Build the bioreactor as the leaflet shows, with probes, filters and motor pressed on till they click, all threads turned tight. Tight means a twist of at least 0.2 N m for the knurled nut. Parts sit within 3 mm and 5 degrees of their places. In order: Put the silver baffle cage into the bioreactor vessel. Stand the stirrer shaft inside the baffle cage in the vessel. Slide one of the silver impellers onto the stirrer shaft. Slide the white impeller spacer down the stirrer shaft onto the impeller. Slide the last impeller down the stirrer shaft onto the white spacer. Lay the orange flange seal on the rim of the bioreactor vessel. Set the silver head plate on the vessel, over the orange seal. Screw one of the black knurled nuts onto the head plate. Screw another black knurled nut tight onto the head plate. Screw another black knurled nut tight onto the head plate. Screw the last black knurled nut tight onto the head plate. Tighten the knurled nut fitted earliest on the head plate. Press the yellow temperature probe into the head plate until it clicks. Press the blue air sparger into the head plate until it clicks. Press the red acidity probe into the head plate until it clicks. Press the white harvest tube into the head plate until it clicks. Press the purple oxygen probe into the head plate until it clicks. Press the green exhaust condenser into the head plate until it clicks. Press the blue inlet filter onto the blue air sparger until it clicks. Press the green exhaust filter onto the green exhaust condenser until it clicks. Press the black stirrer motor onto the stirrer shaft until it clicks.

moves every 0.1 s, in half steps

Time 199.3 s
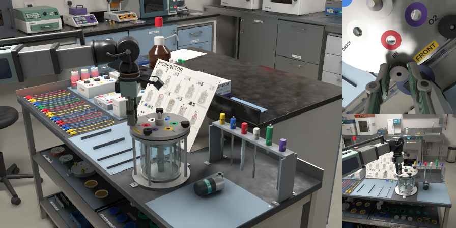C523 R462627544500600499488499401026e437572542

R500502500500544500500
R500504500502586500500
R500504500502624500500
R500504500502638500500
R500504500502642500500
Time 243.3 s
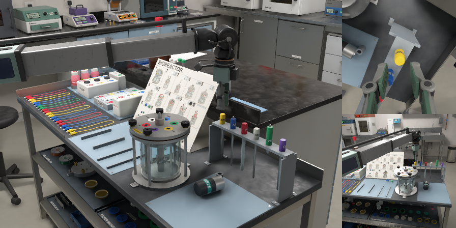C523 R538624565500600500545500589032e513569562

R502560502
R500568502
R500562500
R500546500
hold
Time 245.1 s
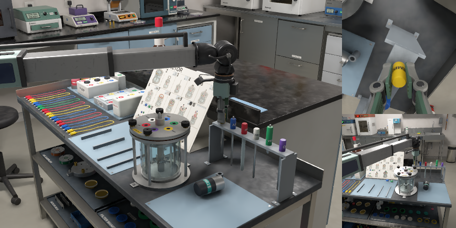C523 R538635566500600500545500589018e513579562

R500416500
R500392500
R500376500
R498368500
R496368499
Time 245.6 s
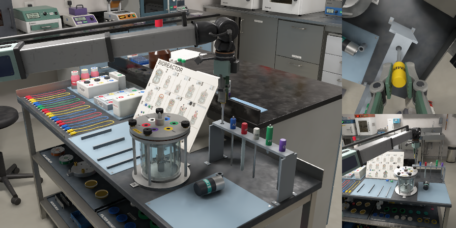C523 R538615566500600500545500589018e513560562

R482376488
R464384477
R438400461
R416418448
R400438438
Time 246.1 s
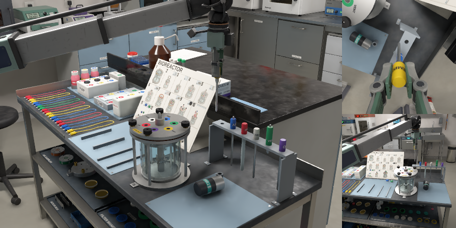C523 R530592561500600500545500589018e506541557

R391452433
R387466432
R385478430
R382496428
R387512432
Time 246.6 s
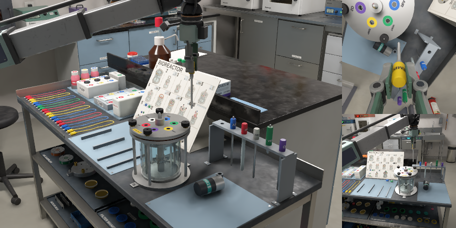C523 R508585547500600500545500589018e484535545

R398530440
R416542450
R440546464
R462540477
R482526486
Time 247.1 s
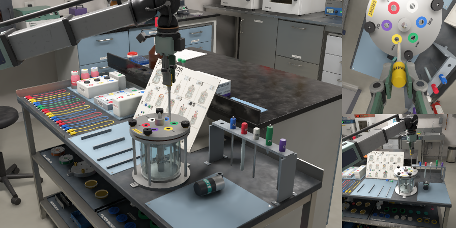C523 R492592538500600500545500589018e468542536

hold
R498506498
hold
hold
hold
R500510502
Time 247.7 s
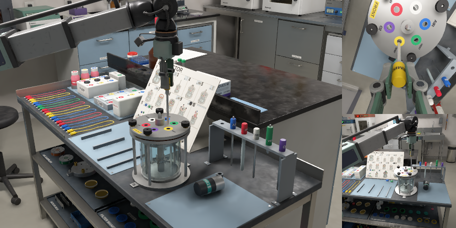C523 R491594537500600500545500589018e467544536

R500522502
R502530502
R502536502
R500544500
R500560500
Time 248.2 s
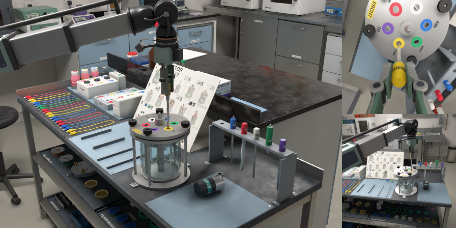C523 R491599537500600500545500589018e467548536

R500580500
R500594500
R500602500
R500598500
R500582500
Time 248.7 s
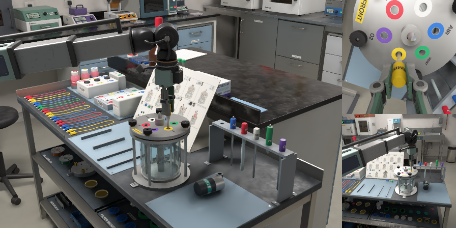C523 R491618537500600500545500589018e466564536

R500562500
R500544500
R498536500
R500530500
R500526500
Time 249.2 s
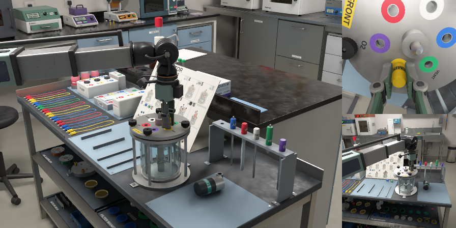C523 R491627537500600500545500589018e466572536

R500522502
hold
hold
R500514502
R500508502500500502511
R500506502
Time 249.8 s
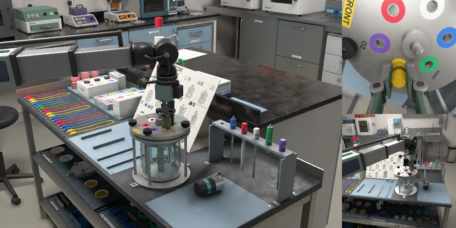C523 R491628537500600500545500590019e466573536

hold
hold
hold
hold
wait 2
R500486500
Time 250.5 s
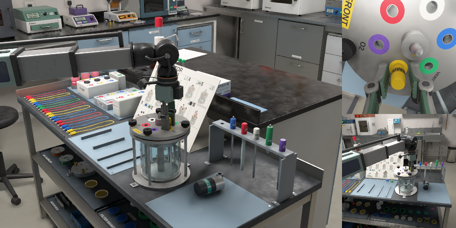C523 R491628537500600500545500590029e466573536

R500470500
R500448500
R502432500
R508430501500494500500
R517436506500486500500
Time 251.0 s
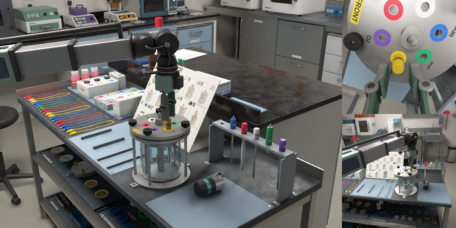C523 R491619537500600500544500590029e467565536

R538442513500476500500
R559446520500468500500
R583454526500460500500
R597464530500456500500
R606478535500454500500
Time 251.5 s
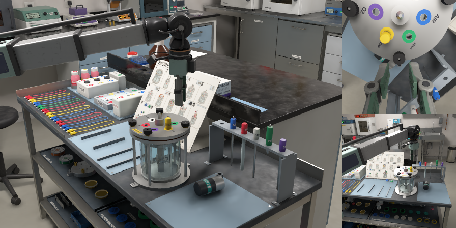C523 R503608541500600500524500597029e479556540

R610490536500454500503
R611502538500454500500
R610512536502452500500
R610522536502452500500
R606532535502452498500
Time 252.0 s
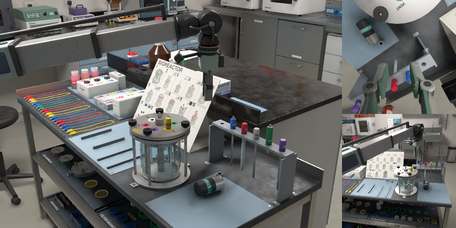C523 R525609548499600500491500600032e501555546

R600540532500454498500
R591548529500458498500
R574550524500464500500
R557550520500472500500
R539544515500482500500
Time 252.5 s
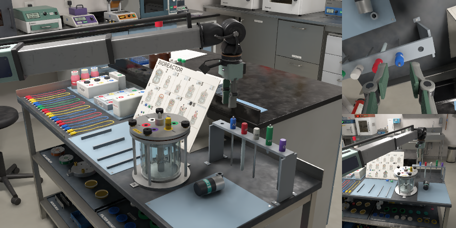C523 R542617554500600500464499593032e518563551

R526538510500490498500
R513526504
R506514501
hold
hold
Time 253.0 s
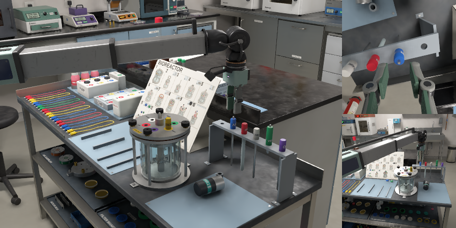C523 R546623555500600500460500592032e521567552

hold
hold
R500514500
R500532502
R500554502
R500568502500500502500
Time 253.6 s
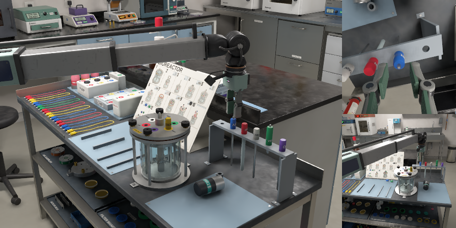C523 R546628555500600500460500592032e521571552

R500566500
R500556500
R500534500
hold
R500506500
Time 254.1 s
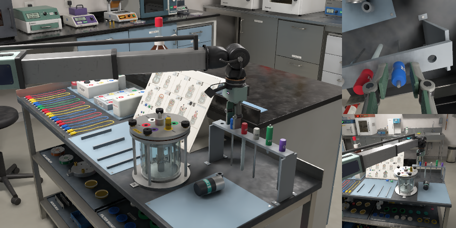C523 R546636555499600500460499592032e521580552

R500502500500500500469
hold
R500500500
hold
hold
hold
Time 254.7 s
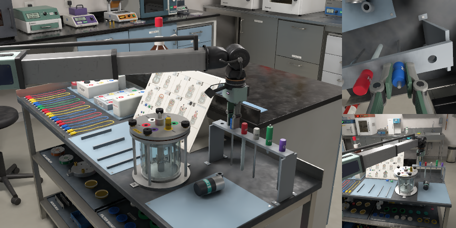C523 R546637555499600500460499592018e521580552

R500484500
R500464500
R500432500
R500406500
R500382500
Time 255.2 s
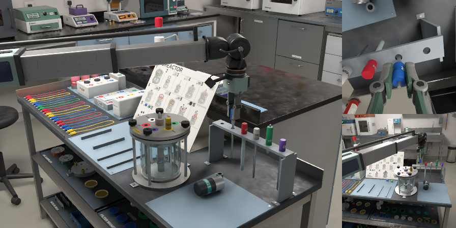C523 R546628555500600500460499592017e521573552

R500364500
R500356500
R498356500
R490364499
R474376500
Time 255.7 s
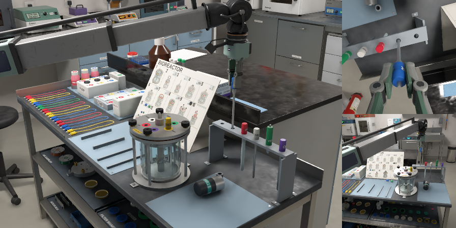C523 R545598555500600500460499592017e521548552

R443390500
R411404503
R383424503
R369440503
R359458502
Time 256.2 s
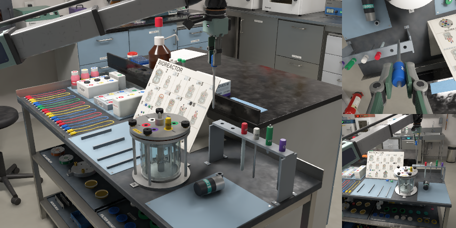C523 R526581556500600500460500592017e505532553

R357472503
R353490503
R357506503
R369528503
R389540504
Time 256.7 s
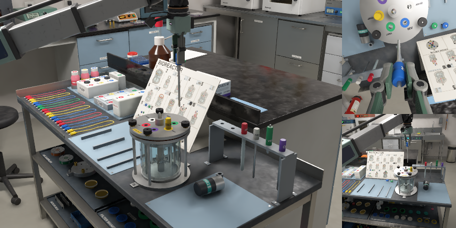C523 R498581556500600500460500592017e477531553

R420546504
R450544501
R474530500
hold
hold
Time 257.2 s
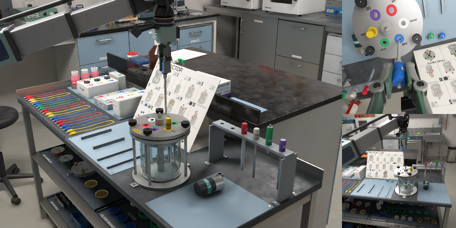C523 R489588556500600500460499592017e466538553

hold
hold
R500512500
R498522502
R498532502
R498534502
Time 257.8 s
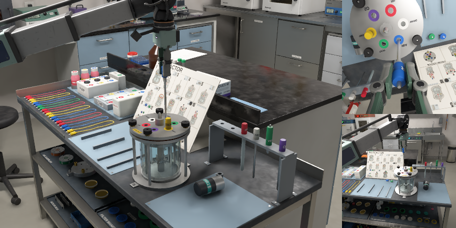C523 R489591557499600500460499592017e465540553

R500540500
R500552500
R500570500
R500588500
R500602500
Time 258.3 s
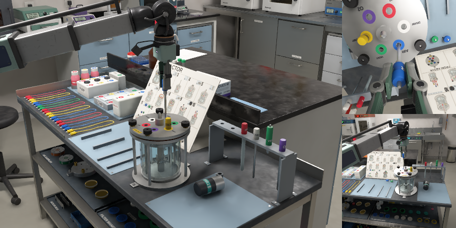C523 R489604557499600500460499592017e465550553

R500608500
R500604500
R500594500
R500576500
R500560500
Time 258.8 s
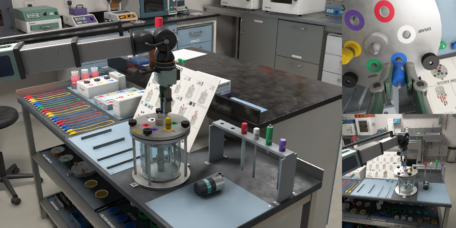C523 R489622557499600500460499592017e465567553

R498542500
R498534500
R500528500
R500524500
R500524500
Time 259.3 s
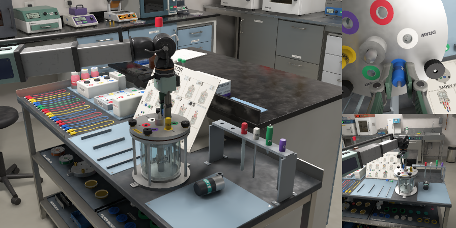C523 R489627557500600500460500592017e465572553

hold
hold
R500516500
R500510500500500502511
R500508500
hold
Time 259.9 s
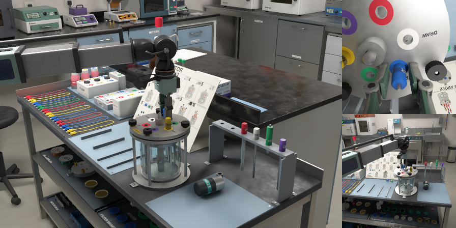C523 R489629557500600501460499592028e465573553

hold
hold
hold
hold
hold
R500486500
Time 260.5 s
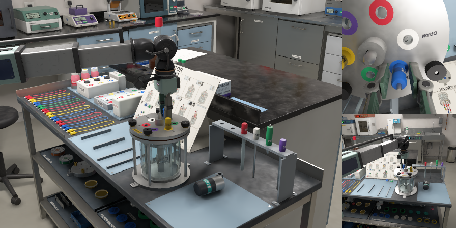C523 R489629557499600501460499592029e465573553

R500468500
R500442500
R504420499
R526406496
R551404491
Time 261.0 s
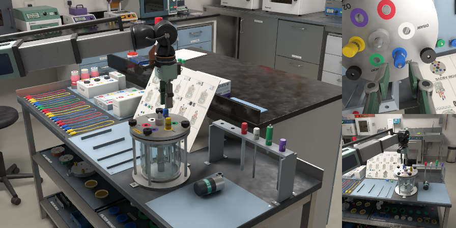C523 R491615556500600501460499592029e465564553

R583418484
R606440480
R622464478
R632482477500500500503
R634498474
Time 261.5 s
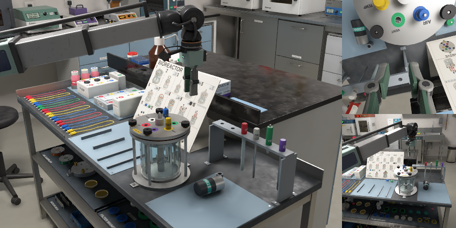C523 R510606553499600501460499592029e486553550

R634510474
R632522475
R630530477
R626542476
R620552476
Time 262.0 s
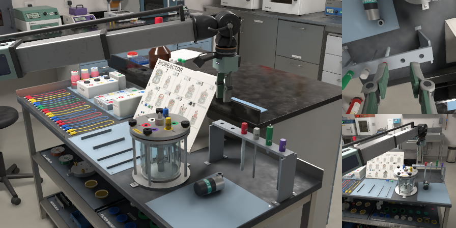C523 R538610548499600501460499592032e512556546

R604560479
R586564483
R559556489
R538544495
R518528497
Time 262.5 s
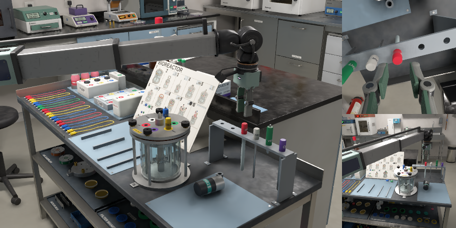C523 R553622545499600501460499592032e528566543

R508514499
hold
hold
hold
R500514500498500498500
R500532500
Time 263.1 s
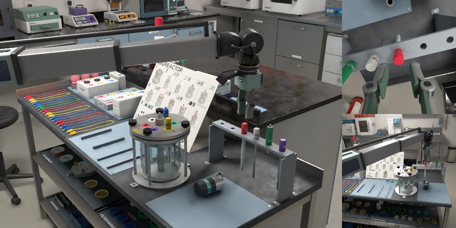C523 R553623545500600500460499592032e529568543

R500554500
R502568500
R500566500
R500554500
R500534500
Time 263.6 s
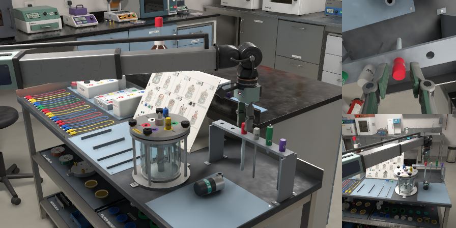C523 R553634545500600500460500592032e528578543

hold
R500506500
R500502500500500500469
hold
hold
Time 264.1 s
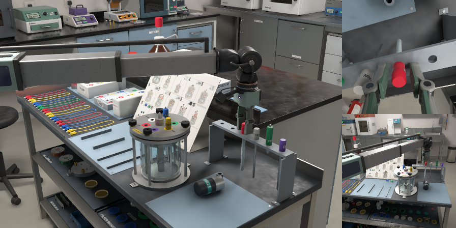C523 R553637545500600500460500592032e528580543

hold
hold
hold
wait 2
R500484500
R500466500
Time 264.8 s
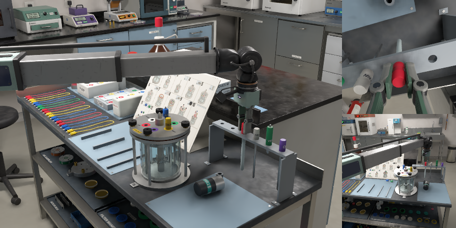C523 R553636545500600500460500592018e528580543

R500436500
R500414500
R500390500
R500372500
R498364500
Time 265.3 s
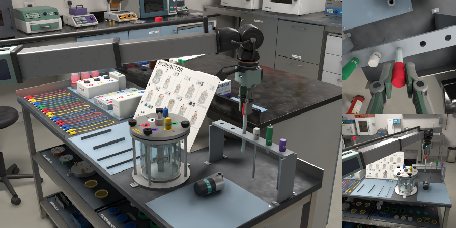C523 R553619545500600500460500592018e528565543

R498364500
R494374501
R486386500
R459396498
R431408496
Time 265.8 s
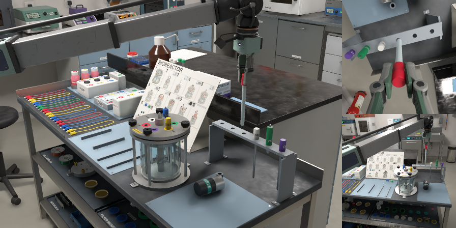C523 R551595545500600500460500592018e527542543

R400420494
R382434495
R370446497
R366454497
R362462498
